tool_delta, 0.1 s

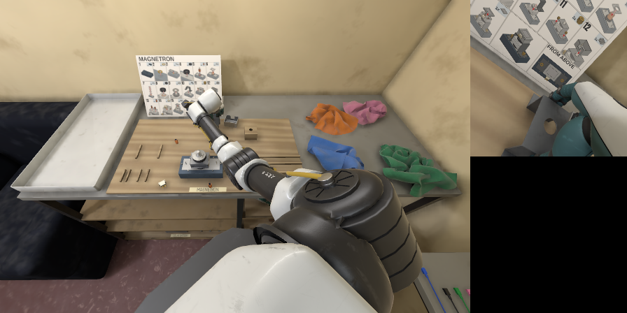R -108 607 669, 0 100 0, -1 0 100, 76, tips 15 3 124, 24 93 125, 6 94 125, -10 41 62, -21 39 57. Base. Head -41 53. Camera 677, 0 80 60, 100 0 0

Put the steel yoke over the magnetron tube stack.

R500499488500500500485t501522499i499489501m500489499r500500497l500501498 B500500500 E500500
